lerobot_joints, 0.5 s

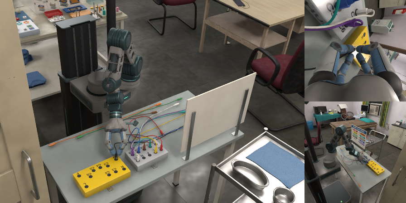R joints -52 109 26 136 -20 -28 20, 495 -195 65, 64 -43 -64, -2 -84 54, 17, tips 0 -19 157, 17 0 156, 0 16 156, -19 0 157. Torso joints 580. Base. Camera 1520 -892 1289, -60 53 -60, 63 77 5
{"j1.pos": -51.6, "j2.pos": 109.1, "j3.pos": 26.3, "j4.pos": 135.9, "j5.pos": -20.3, "j6.pos": -28.4, "j7.pos": 19.7, "grip.pos": 10, "thumb_x.pos": 0.0, "thumb_y.pos": -19.2, "thumb_z.pos": 157.2, "index_x.pos": 16.6, "index_y.pos": 0.0, "index_z.pos": 155.9, "middle_x.pos": 0.0, "middle_y.pos": 16.5, "middle_z.pos": 156.0, "ring_x.pos": -18.9, "ring_y.pos": 0.0, "ring_z.pos": 156.7, "t1.pos": 579.5, "forward.pos": 0.0, "left.pos": 0.0, "turn_left.pos": 0.0}

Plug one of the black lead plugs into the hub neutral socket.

{"j1.pos": -51.7, "j2.pos": 109.2, "j3.pos": 27.1, "j4.pos": 135.9, "j5.pos": -20.5, "j6.pos": -29.1, "j7.pos": 19.4, "grip.pos": 17, "thumb_x.pos": 0.0, "thumb_y.pos": -23.5, "thumb_z.pos": 157.5, "index_x.pos": 22.1, "index_y.pos": 0.0, "index_z.pos": 157.5, "middle_x.pos": 0.0, "middle_y.pos": 22.0, "middle_z.pos": 157.5, "ring_x.pos": -24.6, "ring_y.pos": 0.0, "ring_z.pos": 158.1, "t1.pos": 579.5, "forward.pos": 0.0, "left.pos": 0.0, "turn_left.pos": 0.0}
